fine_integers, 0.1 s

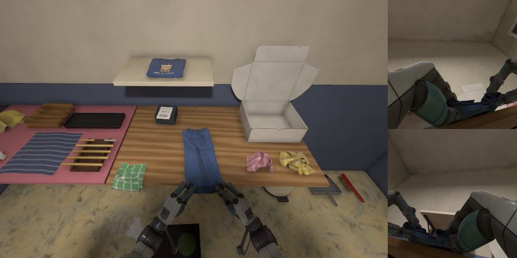R 536 -111 802, 75 65 -12, 13 3 99, 0, tips 21 46 155, 30 65 156, 5 65 155. L 539 10 803, 77 -63 -12, -12 5 -99, 0, tips 22 -43 154, 30 -63 155, 5 -64 155. Base. Head 0 43. Camera 165 0 1504, 73 0 -68, 0 -100 0
53594,-11066,80213,8985,18220,16636,0,2142,4618,15479,3035,6530,15574,535,6477,15460,53913,972,80312,-8977,18092,-16296,22,2161,-4292,15404,2999,-6348,15517,478,-6360,15514,0,0,0,-8,7521

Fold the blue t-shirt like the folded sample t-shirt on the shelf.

53407,-11192,83092,10026,18890,16441,6,2334,6736,14782,2911,5079,15082,586,6006,15237,53665,962,83153,-9971,18770,-16108,49,2271,-6162,14826,2906,-5068,15021,573,-5715,15188,0,0,0,-31,7521
